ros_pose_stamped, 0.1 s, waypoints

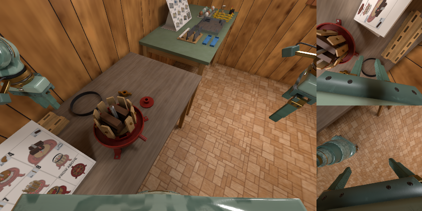R 365 -371 323, 1 1 -100, 70 -71 0, 110. L 405 402 258, 0 0 -100, 10 100 0, 34. Base. Camera 126 1 630, 61 1 -80, 1 -100 0
right_pose: {position: {x: 0.3651, y: -0.3710, z: 0.3231}, orientation: {x: -0.925, y: -0.381, z: -0.006, w: 0.002}}
right_gripper: {position: 0.1100}
left_pose: {position: {x: 0.4051, y: 0.4025, z: 0.2578}, orientation: {x: 0.048, y: 0.999, z: 0.000, w: 0.002}}
left_gripper: {position: 0.0337}
base: {forward: 0.0000, left: 0.0000, turn_left: 0.000}

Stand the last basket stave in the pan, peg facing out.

right_pose: {position: {x: 0.3649, y: -0.3712, z: 0.3234}, orientation: {x: -0.924, y: -0.383, z: -0.006, w: 0.001}}
left_pose: {position: {x: 0.3957, y: 0.4574, z: 0.2494}, orientation: {x: 0.053, y: 0.999, z: 0.003, w: 0.003}}
base: {forward: 0.0001, left: 0.0000, turn_left: -0.001}
